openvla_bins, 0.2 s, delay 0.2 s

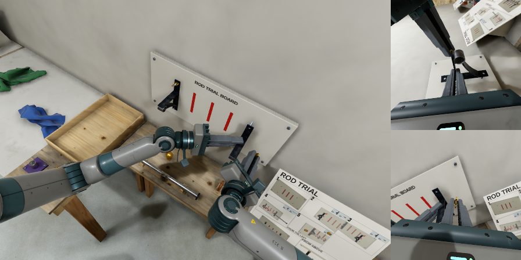R 193 89 730, 47 -44 77, 56 82 13, 12. L 153 41 776, 99 3 15, -14 60 79, 4. Base. Camera 951, 14 -60 -79

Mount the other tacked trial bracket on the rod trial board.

131 118 120 125 149 107 14 128 128 128 128 128 128 0 128 128 128
